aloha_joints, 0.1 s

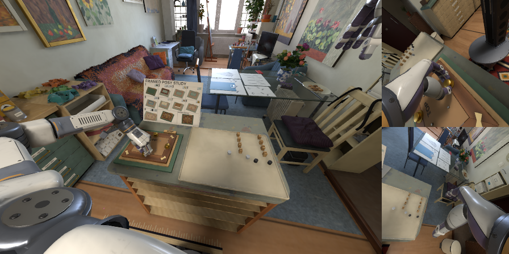R joints 125 30 -81 74 -94 98 -137, 591 -160 543, 0 0 -100, 100 0 0, 96, tips 15 -12 123, 21 106 124, 4 106 125, -13 107 122, -28 104 102. L joints 56 85 -75 94 125 -71 -96, 399 431 60, 0 0 -100, 3 100 0, 17, tips 15 -31 124, 23 -62 125, 6 -62 125, -10 -42 56, -22 -42 51. Torso joints 719. Base. Head 25 41. Camera 127 36 599, 68 32 -66, 42 -91 0
[0.978, 1.485, -1.303, 1.634, 2.184, -1.241, -1.672, 0.17, 0.015, -0.031, 0.124, 0.023, -0.062, 0.125, 0.006, -0.062, 0.125, -0.010, -0.042, 0.056, -0.022, -0.042, 0.051, 2.185, 0.527, -1.405, 1.290, -1.640, 1.707, -2.385, 1.00, 0.015, -0.012, 0.123, 0.021, 0.106, 0.124, 0.004, 0.106, 0.125, -0.013, 0.107, 0.122, -0.028, 0.104, 0.102, 0.719, 0.000, 0.000, 0.000, 0.433, 0.720]

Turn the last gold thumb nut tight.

[0.995, 1.409, -1.280, 1.571, 2.131, -1.420, -1.836, 0.02, 0.015, -0.036, 0.123, 0.023, -0.059, 0.124, 0.006, -0.059, 0.124, -0.011, -0.043, 0.056, -0.022, -0.042, 0.051, 2.185, 0.528, -1.404, 1.293, -1.639, 1.708, -2.383, 1.00, 0.015, -0.012, 0.123, 0.021, 0.106, 0.124, 0.004, 0.106, 0.125, -0.013, 0.107, 0.122, -0.028, 0.104, 0.102, 0.719, 0.000, 0.000, -0.001, 0.433, 0.720]
